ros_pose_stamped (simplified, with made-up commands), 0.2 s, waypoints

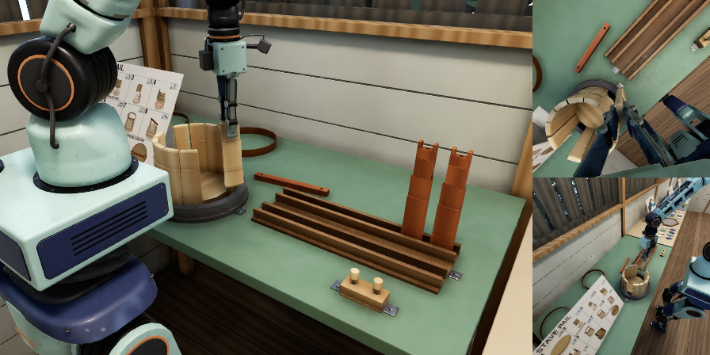R 384 29 223, 0 -1 -100, -49 -87 1, 14. Base. Camera -274 -572 545, 71 54 -45, 60 -80 -1
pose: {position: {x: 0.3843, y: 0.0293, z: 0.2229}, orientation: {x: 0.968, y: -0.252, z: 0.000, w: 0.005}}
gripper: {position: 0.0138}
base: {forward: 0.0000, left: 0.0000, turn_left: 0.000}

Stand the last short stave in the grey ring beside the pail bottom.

pose: {position: {x: 0.3675, y: 0.0667, z: 0.2159}, orientation: {x: 0.976, y: -0.218, z: -0.001, w: -0.002}}
gripper: {position: 0.0002}
base: {forward: 0.0000, left: 0.0001, turn_left: 0.000}
